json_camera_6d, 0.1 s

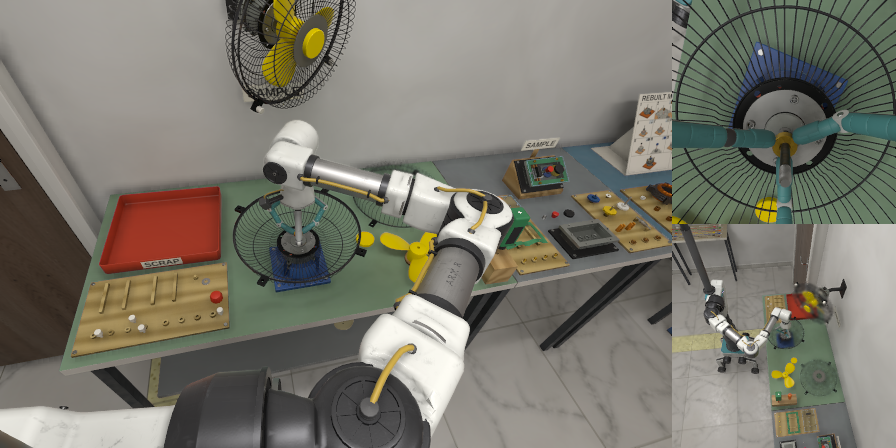R -96 43 911, -5 70 72, -10 -72 69, 18, tips 0 -15 166, 15 7 168, -13 8 167. Base. Camera 1601, 6 -69 -72
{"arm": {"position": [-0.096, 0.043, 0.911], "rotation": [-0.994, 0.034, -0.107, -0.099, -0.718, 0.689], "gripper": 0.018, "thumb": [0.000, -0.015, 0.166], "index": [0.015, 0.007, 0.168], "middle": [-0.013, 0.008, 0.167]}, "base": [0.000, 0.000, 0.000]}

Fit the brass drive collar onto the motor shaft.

{"arm": {"position": [-0.098, 0.055, 0.925], "rotation": [-0.994, 0.033, -0.109, -0.099, -0.720, 0.687], "gripper": 0.003, "thumb": [0.000, -0.014, 0.166], "index": [0.012, 0.006, 0.166], "middle": [-0.011, 0.006, 0.167]}, "base": [0.000, 0.000, 0.000]}
